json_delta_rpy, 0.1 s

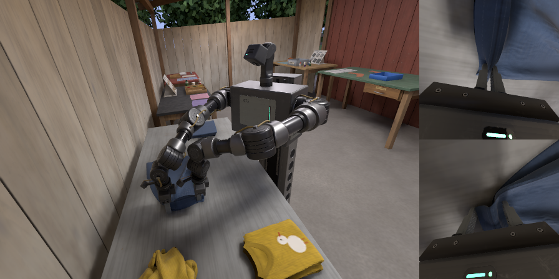R 668 -104 15, -3 -6 -100, -54 -84 7, 56. L 540 -37 20, -4 -21 -98, -54 -82 20, 8. Base. Camera 950 557 680, -58 -68 -45, -72 69 -9

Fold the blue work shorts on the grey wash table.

{"right": {"position": {"x": -0.9, "y": -1.6, "z": 0.1}, "grip": 0.45}, "left": {"grip": 0.05}}
